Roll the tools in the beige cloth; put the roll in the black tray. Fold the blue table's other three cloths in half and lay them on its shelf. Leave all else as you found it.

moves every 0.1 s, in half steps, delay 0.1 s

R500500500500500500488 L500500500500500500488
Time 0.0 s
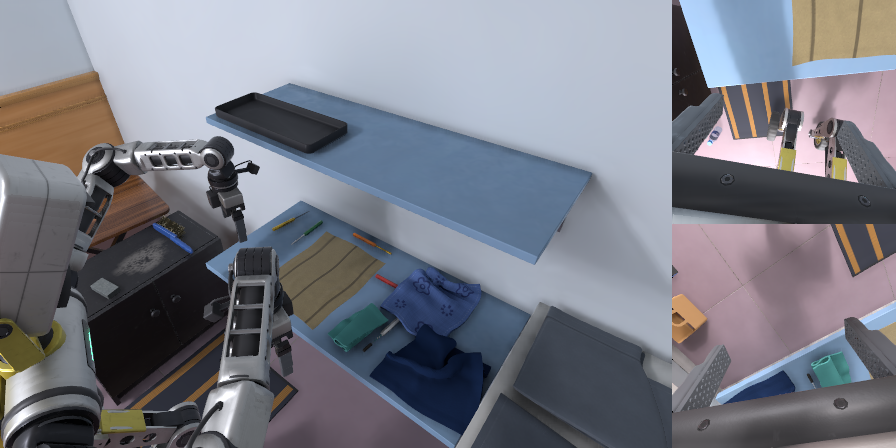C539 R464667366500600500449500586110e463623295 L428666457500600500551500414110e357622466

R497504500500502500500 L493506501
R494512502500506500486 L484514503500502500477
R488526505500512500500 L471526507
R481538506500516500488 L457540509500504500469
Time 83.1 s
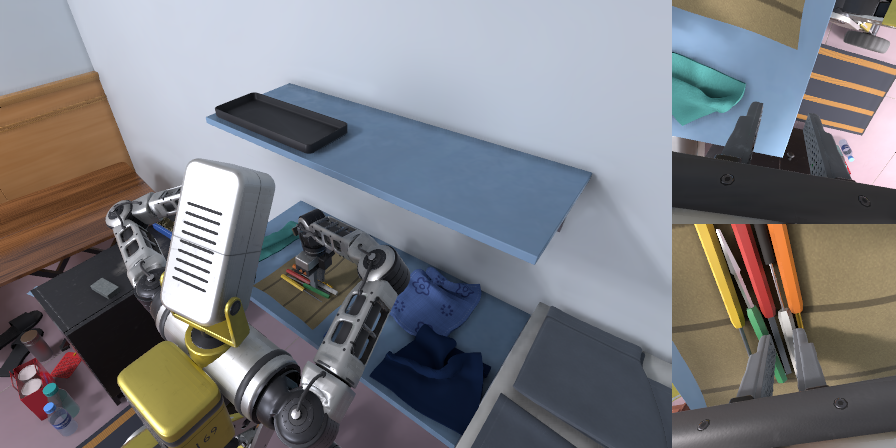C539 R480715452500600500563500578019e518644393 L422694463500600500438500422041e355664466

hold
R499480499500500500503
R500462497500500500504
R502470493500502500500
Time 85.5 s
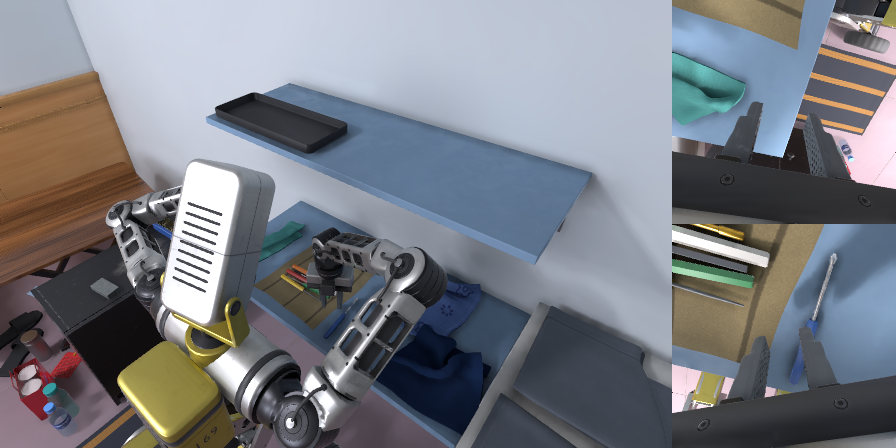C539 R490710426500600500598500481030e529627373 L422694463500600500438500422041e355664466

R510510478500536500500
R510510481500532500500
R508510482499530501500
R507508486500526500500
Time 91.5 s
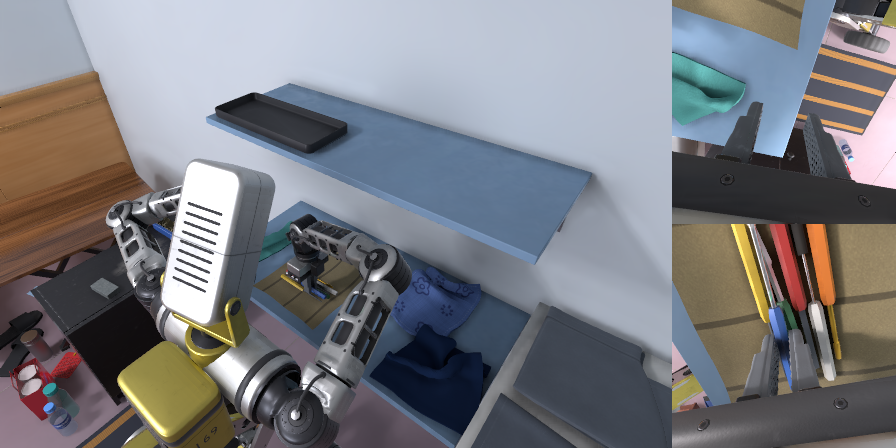C539 R475715446500600499565501576012e518642392 L422694463500600500438500422041e355664466

hold
R501500501500500500510
R501500501500500500507
R500500500
hold
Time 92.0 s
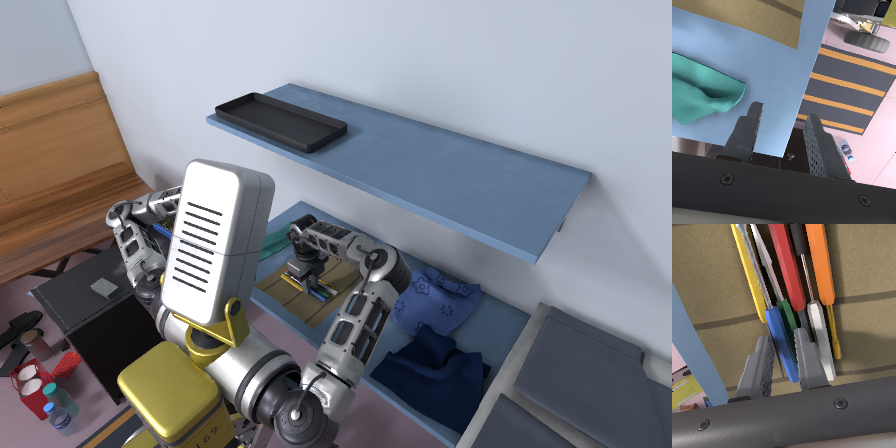C539 R475715446500600499565500576019e519642392 L422694463500600500438500422041e355664466

hold
hold
hold
hold
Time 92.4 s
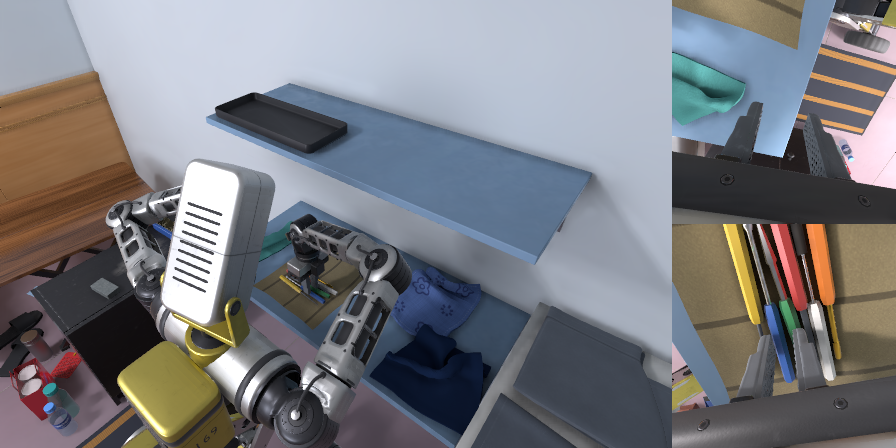C539 R475715446500600499565501576019e519642392 L422694463500600500438500422041e355664466

hold
hold
hold
R503476497500500500503 L501500499
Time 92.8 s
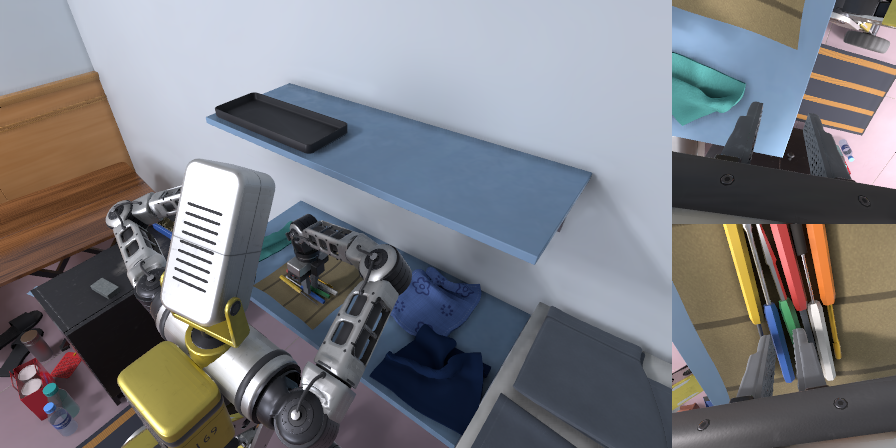C539 R475715446500600499565501576019e519642392 L422694463500600500438500422041e355664466

R505454493500500500504 L506500498
R511456488 L512500492
R515470484 L516502488
R524478476 L521504487
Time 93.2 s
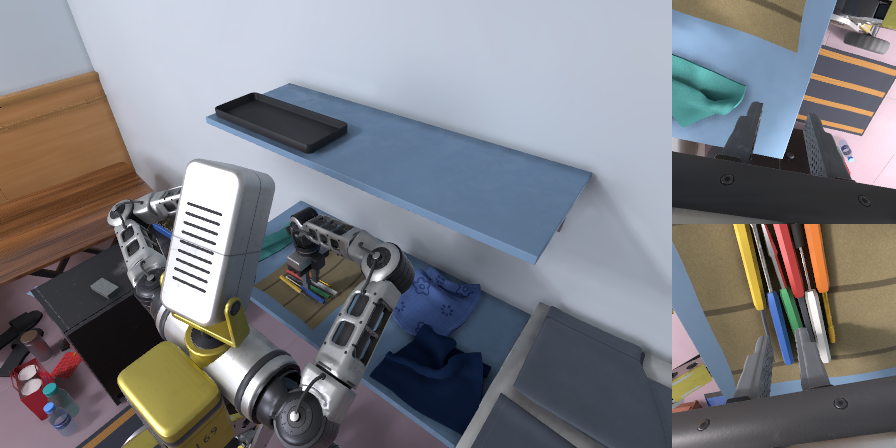C539 R476708445500600499565500576023e520639390 L424694463500600500438500422041e356664466

R530482468e529480466 L522504486
R538482461500500500503 L524504484
R545484455 L527502482
R551486449 L530502479
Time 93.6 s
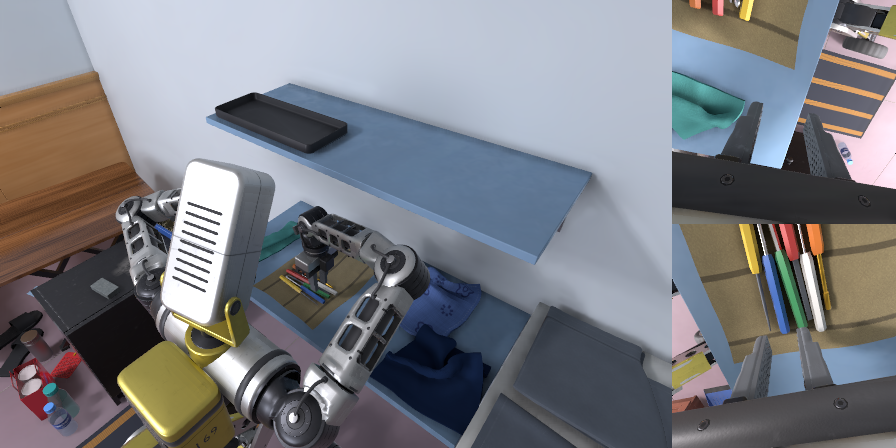C539 R483703438500600500565500576026e526635382 L429695459500600500438500422041e361663469

R553488445 L533504477
R556490443 L539506471500502500500
R559490440 L546506467
R559490440500500500503e539496426 L552506462499502499500
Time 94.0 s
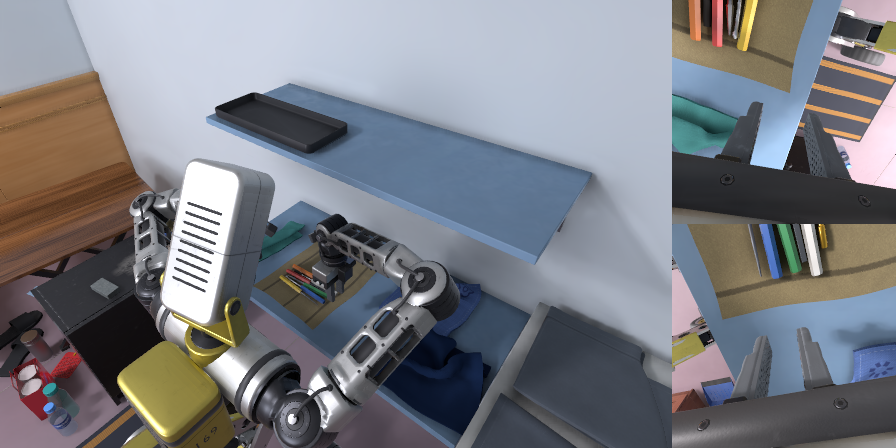C539 R494700426500600500565500576026e537633369 L436696454500600500437500422041e370662473

R559492440e533500426 L556506458497500497500
R557492441e530506425 L561506454497500497500
R556494443 L565506450497502497500
R551494447 L567508449497502497500
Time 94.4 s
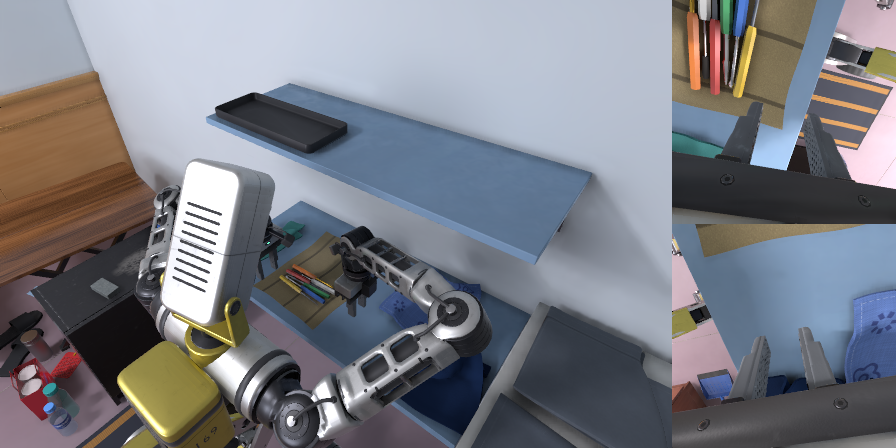C539 R508698413500600500565500576029e545634352 L449697445501600498437500422041e386660478

R547496448 L568508448497502497500
R547496448497500500503 L568508448497502497500
R548496449 L570510446499502496497
R548496449e507518432 L567510446498502494500e580492482
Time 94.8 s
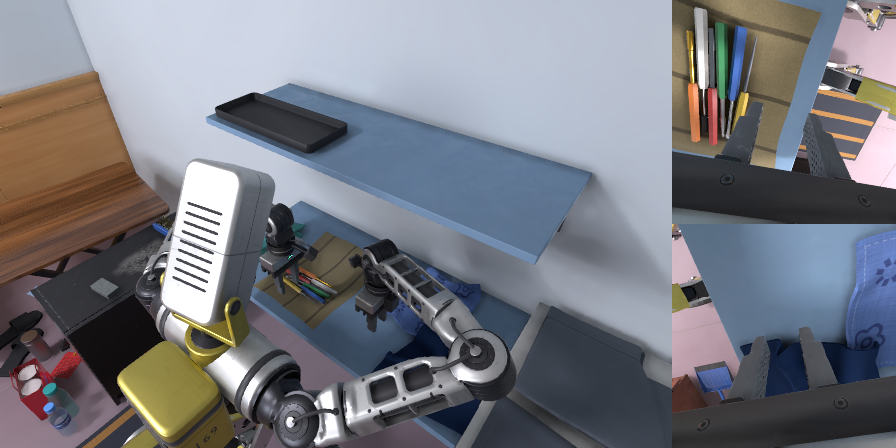C539 R519697401500600500565500576032e550638336 L464699433503600497436499424041e406659478

R550494448e503518431 L566508447
R547494448 L563508447497500497500
R547496448 L561510449497502497500
R547498448500500500503 L560512447497502497500
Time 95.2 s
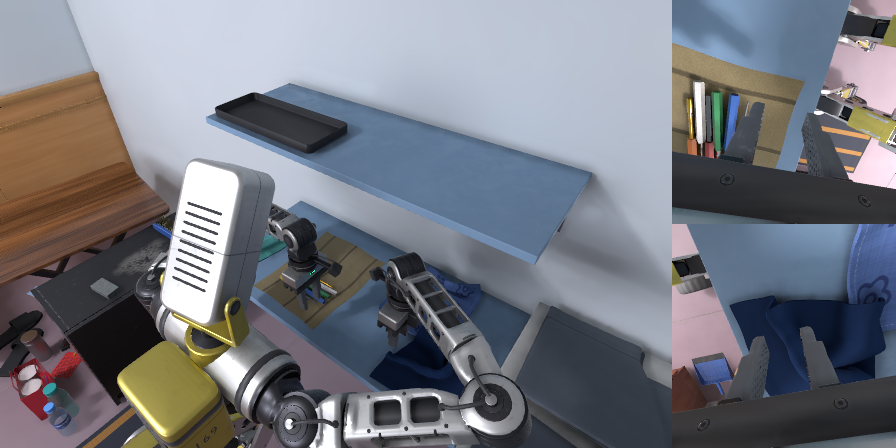C539 R530696389500600500565500576032e551643320 L479701421505600495435500424038e424658473

R547498448 L560512441497500497500
R544498447499500499500 L563512436497500497500
R543496449 L565514432496500496500
R543498449 L563516429
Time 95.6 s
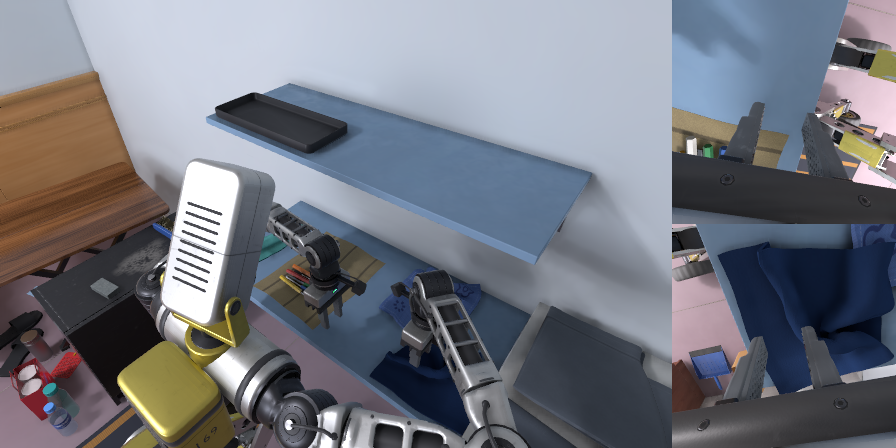C539 R540696378500600500565500576035e550651307 L492704408507600493434499425038e440658464

R540500449 L563516429499500496500e560496441
R537504448 L560514431498500494500
R536512447 L554514437
R533530444500500500500 L546512443497500497500
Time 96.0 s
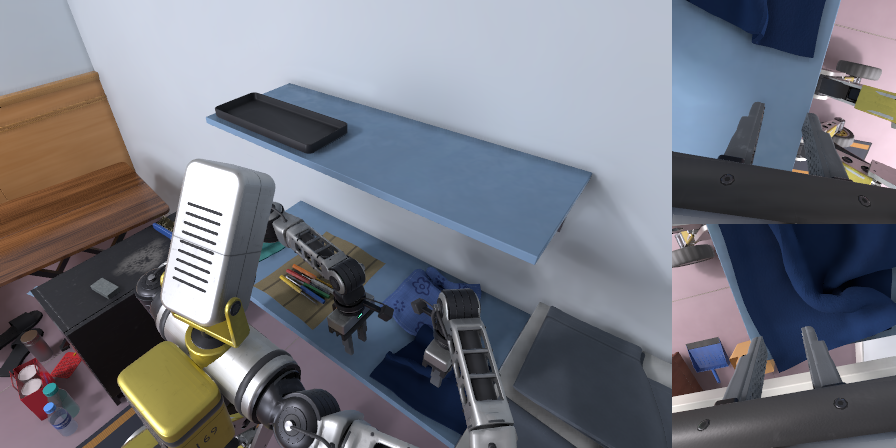C539 R549696366500600500565500576035e546659296 L506707392509599492434500425038e454659451

R531546441 L538510453497500497500
R522546449 L528508468
R514536464 L517504480
R507520483 L508502491499500499500
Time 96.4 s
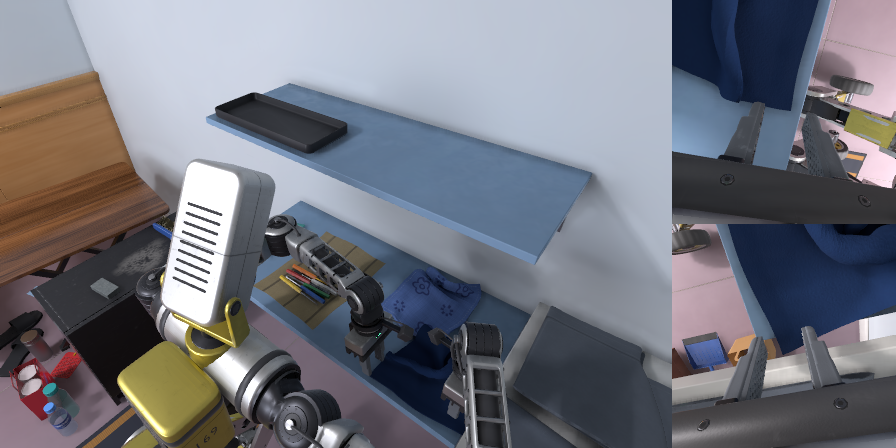C539 R555704354500600500565500576035e540669286 L515709382511599490434500424038e461660441

R503506495
hold
hold
R501510504501496499500 L505506506500500500497
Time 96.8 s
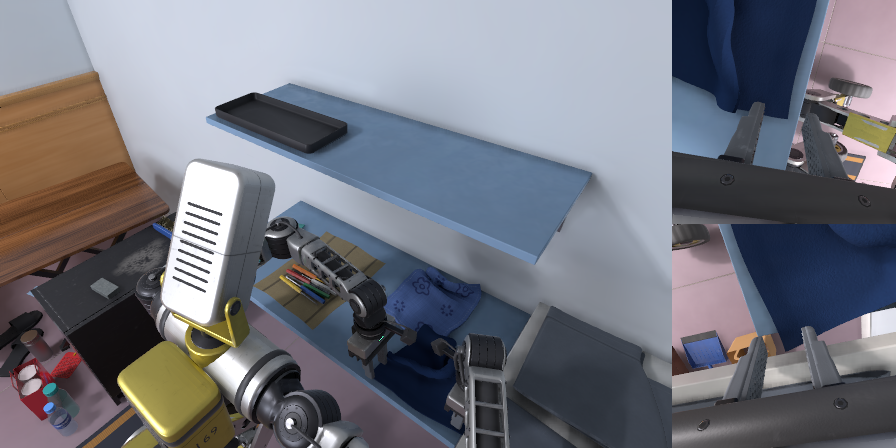C539 R556706351500600500565500576035e539671284 L516710381511599490434500424038e462661440

R502520509501492499497 L512512511500500500495
R505530512500488500500 L516518515
R505534512500486500500 L516522512
R505532509 L512520508
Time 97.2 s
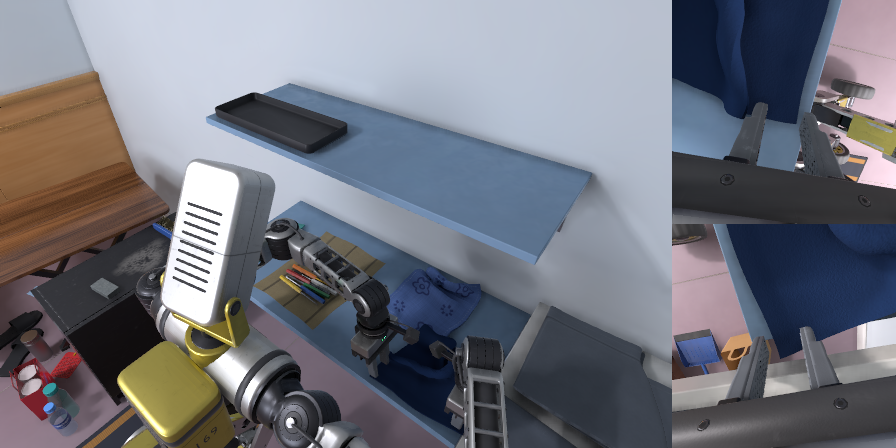C539 R557710353500600500560500580032e539671285 L518712383511599490434500424033e462662440

R502526506500496500500 L505518503503500500500
R500518503 L501514501504500502500
R500512500 L500510500503498503500
R500506500 L500506500
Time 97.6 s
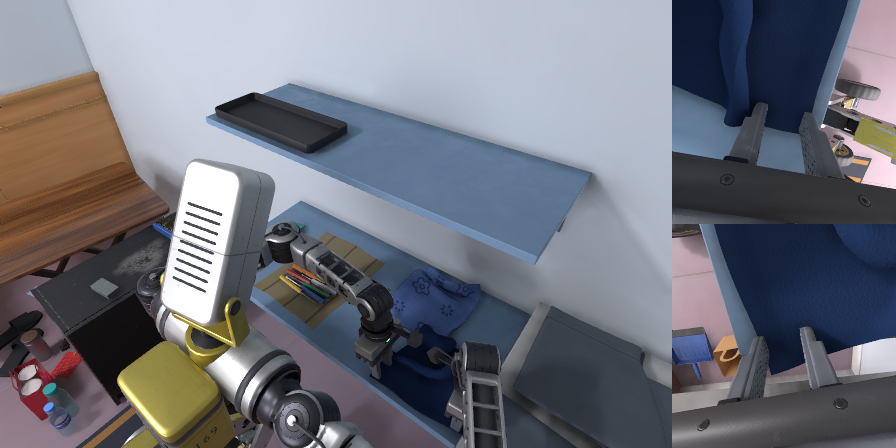C539 R558716354500600500557500582032e539671285 L520716384510599491435500424033e463664439

L500502500501500501500
hold
R500500500
hold
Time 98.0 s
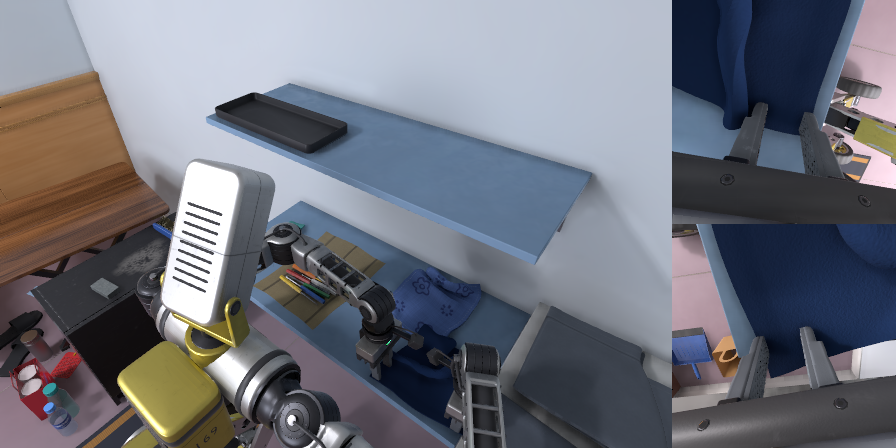C539 R558717354500600500557500582032e539671285 L520717384509599492435500424033e463664439

R500502500 L500502500
R500504500 L501506499
L501506499
L500506500
R500504500 L500506500
R500504500500500500496 L500506500500500500495
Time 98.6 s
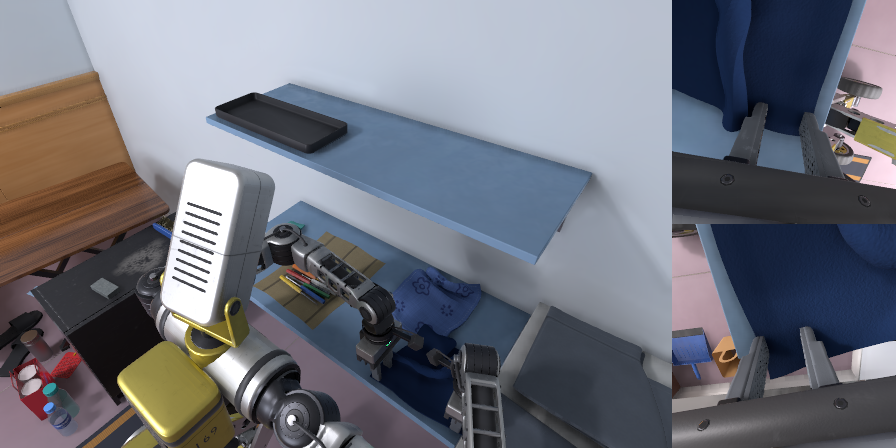C539 R558718354500600500557500582032e539671285 L520718384509599492435500424033e463665438

hold
R500504500
hold
R500504500501500501495 L500506500500500500496
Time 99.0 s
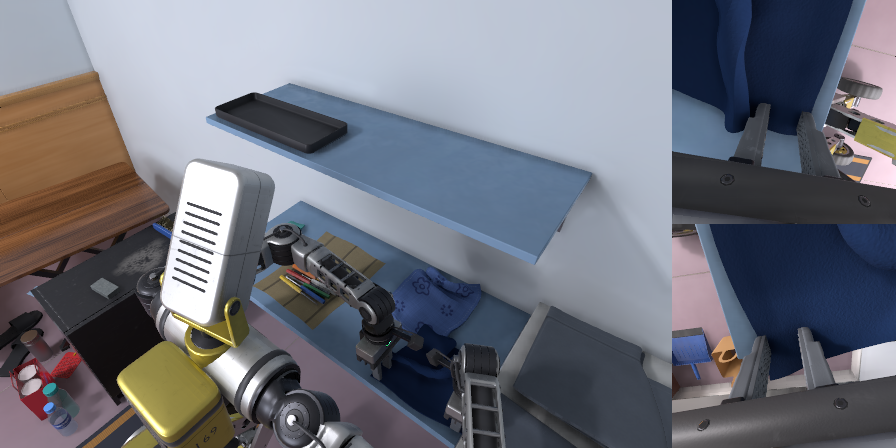C539 R558718354501600500557499582028e539671285 L520718384510599492435500424028e463665438

L500504500
R500504500500500500496 L500504500500500500495
L500506500
R500504500499500501496 L500506500500500500496
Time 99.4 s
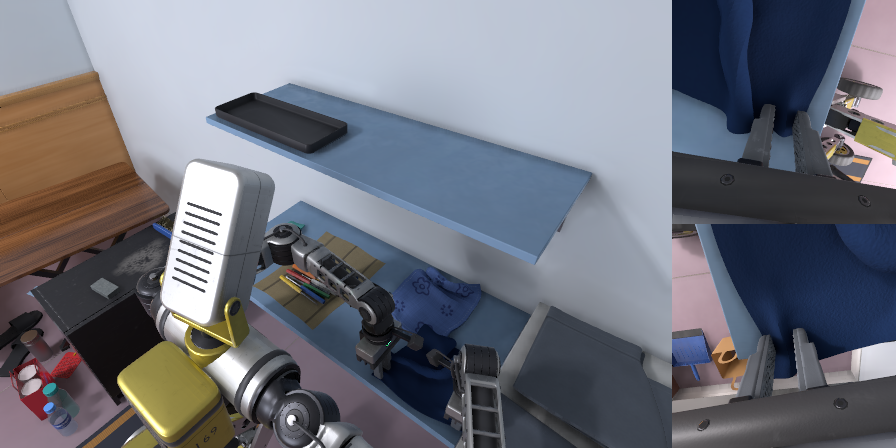C539 R558718354501600501557499582019e539671285 L520718384510599492435501424020e463665438

hold
R500506500500500500496 L500506500500500500496
hold
R500504500500500500497 L500504500501500501497
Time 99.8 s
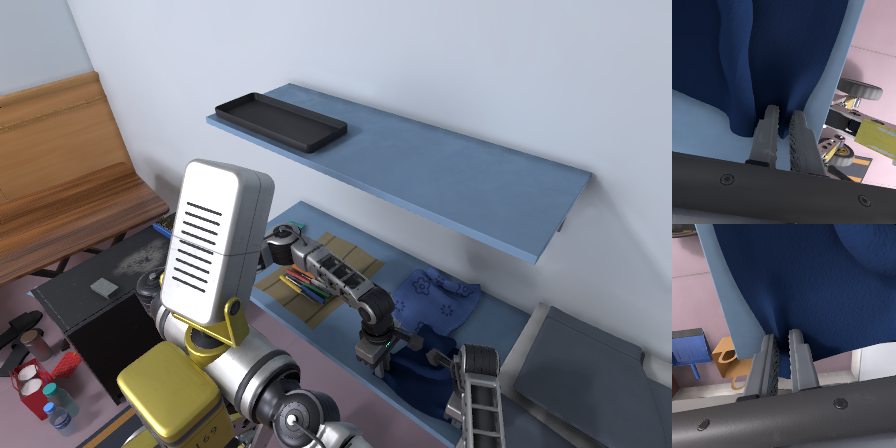C539 R558718355501600501557499582012e539671285 L520718384510599492435501424012e463665439

hold
R501506499500500500497 L501506501499500501497
hold
L500504503500500500500
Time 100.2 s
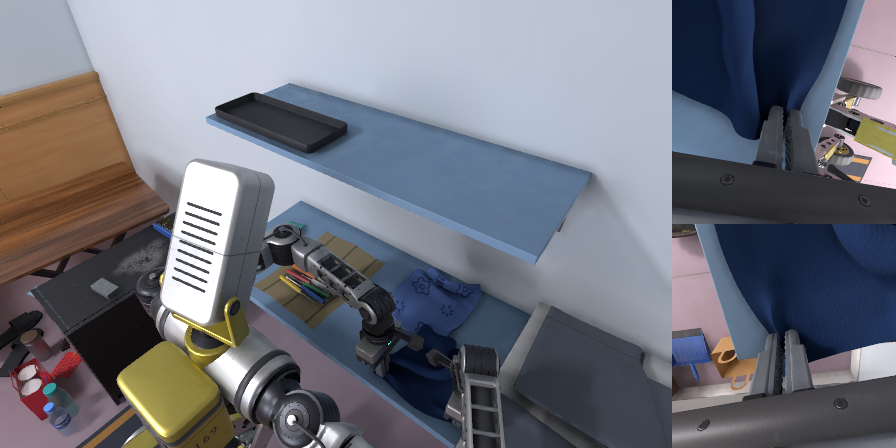C539 R558718355501600501557499582005e539671285 L520718384510599492435500424005e463665438

hold
L500506500
R500506500499500501490 L500506500500500500490
hold
L501504501
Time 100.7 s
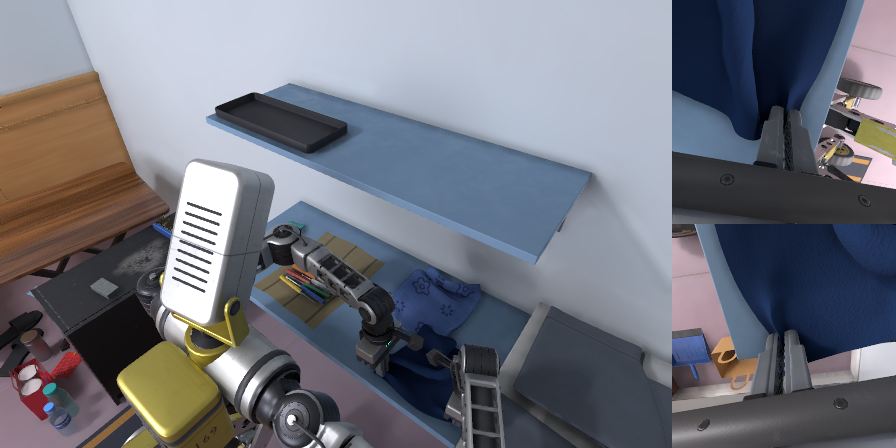C539 R558718355501600501557499582004e539671285 L520718384510599492435501424004e463665439

hold
L500506500
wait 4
R500498500503504497500 L501500501503500500500
R500490500507506496500 L501492504507500499500
R499480501512510492500 L502482506512500495500
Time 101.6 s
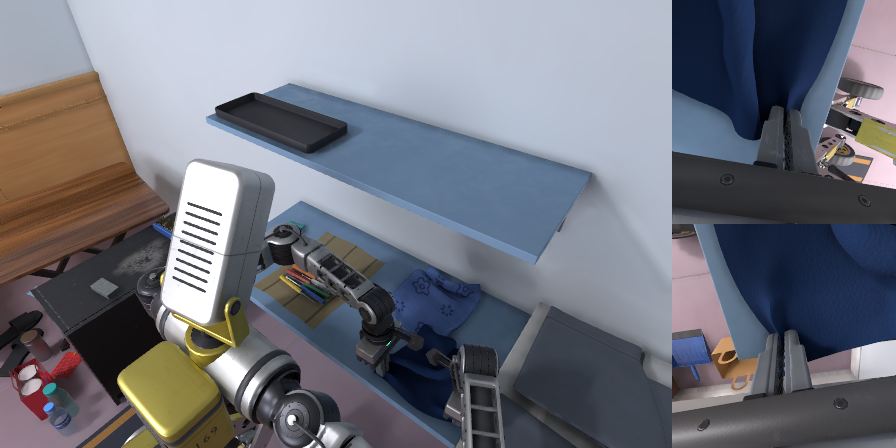C539 R558717355502600502558497581004e539671285 L520717384510599494435502424004e463664438

R498470504516512488500 L504472504515500492500
R500466503516510485500 L505468506516500491500
R501468504515508487500 L505466509518500490500
R504466507516506488500 L508464512515500487500
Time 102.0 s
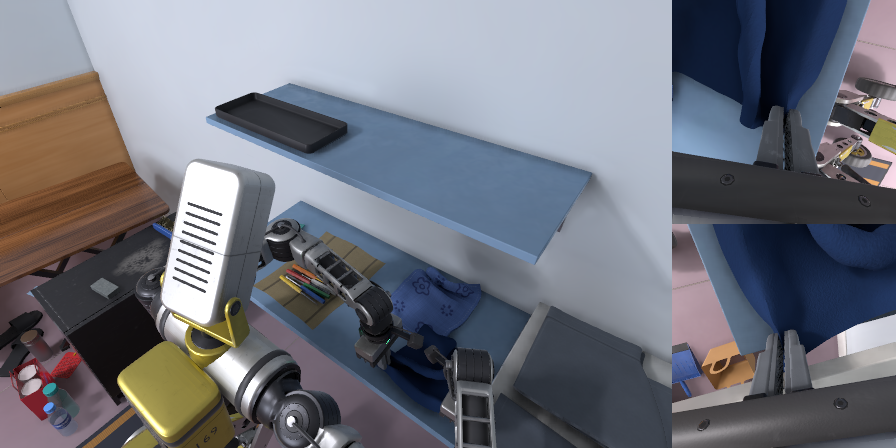C539 R557711355511599513563483576004e535675281 L521711385516599505435514425004e464659436

R508462512518502487500 L510462515512502484500
R513460518518500484500 L513460518514502482500
R517458519518500484500 L517460519515502481500
R520458522516500485500 L520458522515502481500
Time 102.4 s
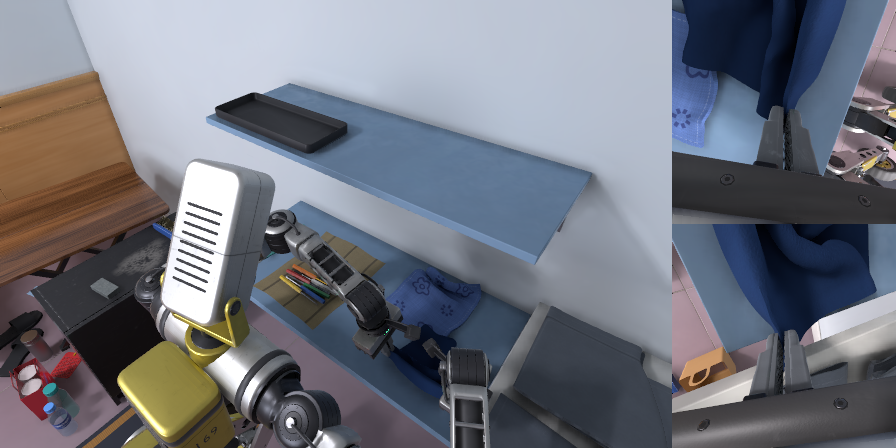C539 R560702358522594525562467571004e533677279 L523702389528595515437530428004e462653436

R521458527516500485500 L520456525515502481500
R521456527518500484500 L520456525515502481500e487464501
R521456527518500484500 L520458525515502481500
R521460527516500485500 L520460525515502481500
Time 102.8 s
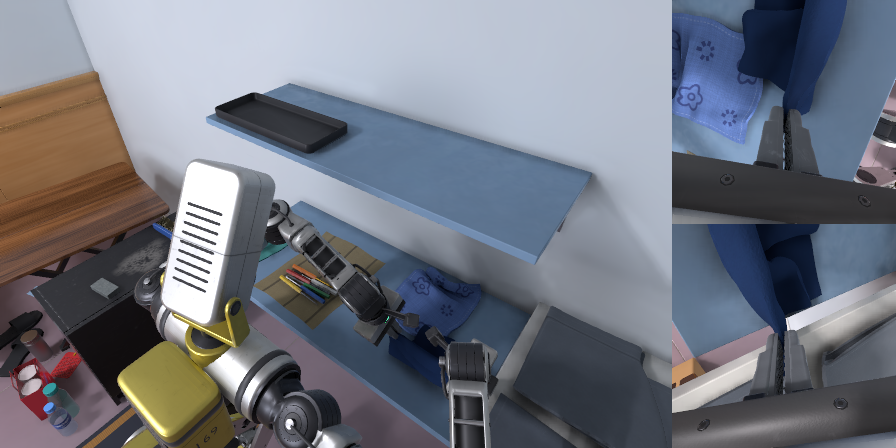C539 R564692364532587537557451566004e534676279 L528693394542587525442547434004e460646437

R521462527516500485500 L521462527515502484500
R522462528516500485500 L521462530515500484500
R522464531516500485500 L522464531515500484500
R523464533516500485500 L523466533515502484500
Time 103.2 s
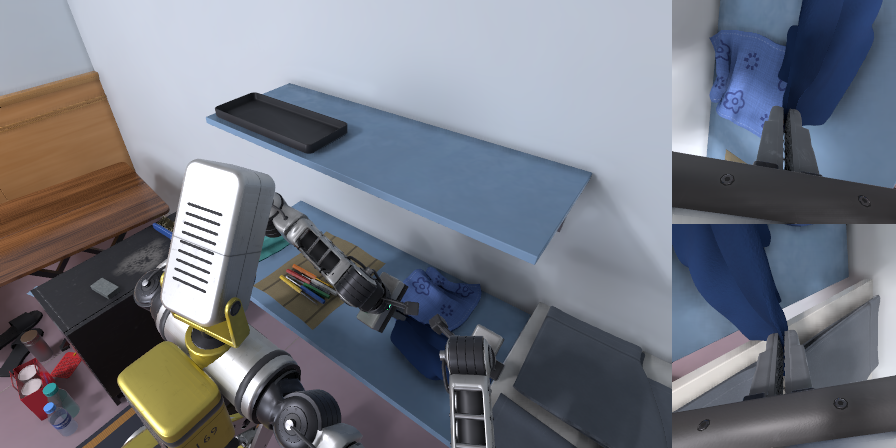C539 R569684370541578547551437559004e535674281 L532684400552578534448561440004e458640437

R525464534516500485500 L525464534515502484500
R525464534518500487500 L525464534515502484500
R523464533518500487500 L525464534515502484500
R522466534515500487500 L522464534515502487500
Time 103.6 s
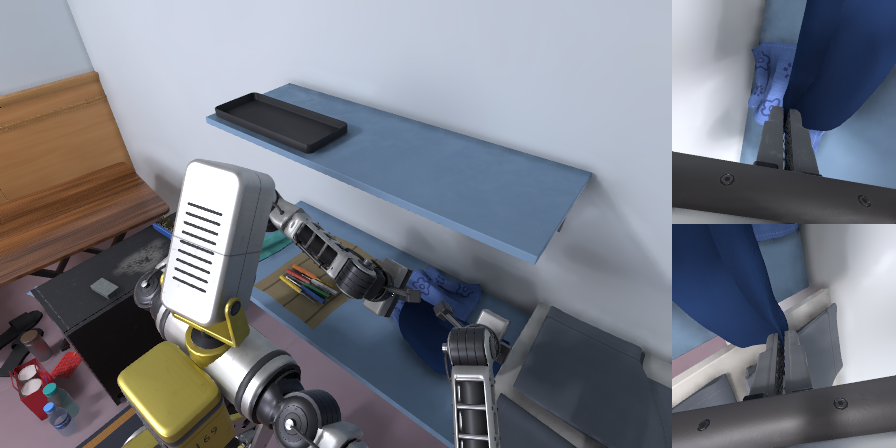C539 R574676378548567557544426550004e537672283 L538676408562567541455573449004e456637438

R521464532513500488500 L521464532515502487500
R518462532513500488500 L519464531514502485500
R517462531515500487500 L517462531512502487500e487482506
R514458533515500487500 L514456533512502487500
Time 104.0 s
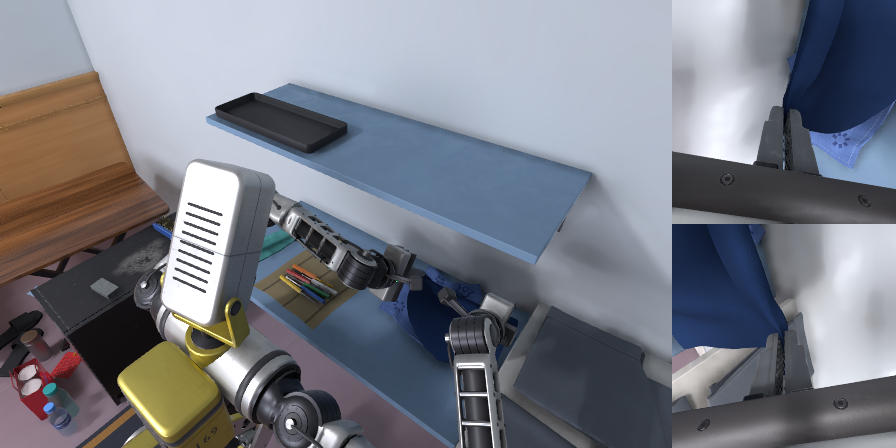C539 R579668385554556563537417542004e540669286 L542668415568556547462582457004e453635439

R513454536513500488500 L512452538514502485500
R510452539513500488500 L510452539515502487500
R509452537515500487500 L509454537513502488500
R506456534513500488500 L506458534511502488500
